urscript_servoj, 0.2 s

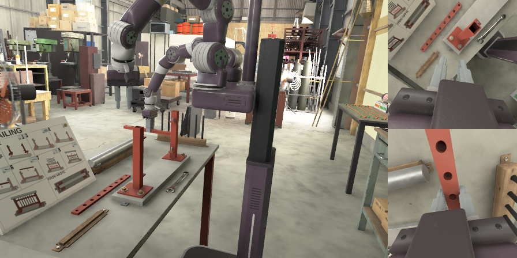R joints 13 71 22 57 0 30 -11, 524 -292 102, 0 0 -100, -2 -100 0, 28. L joints 56 -6 58 87 23 52 -130, 288 398 373, 17 -30 -94, -85 -53 1, 24. Torso joints 871. Base. Camera -193 1203 527, 28 -93 -24, -95 -30 5
servoj([0.2192, 1.2439, 0.3775, 0.9916, -0.0021, 0.5270, -0.1927]) # right
rq_move(179) # right
servoj([0.9743, -0.1092, 1.0078, 1.5223, 0.4026, 0.9162, -2.2664]) # left
rq_move(190) # left
set_torso([0.871])
set_base([0.000, 0.000, 0.0000])

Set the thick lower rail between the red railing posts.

servoj([0.2185, 1.1871, 0.3808, 1.0273, -0.0021, 0.5444, -0.1920]) # right
rq_move(207) # right
servoj([0.9747, -0.1079, 1.0085, 1.5212, 0.4034, 0.9151, -2.2678]) # left
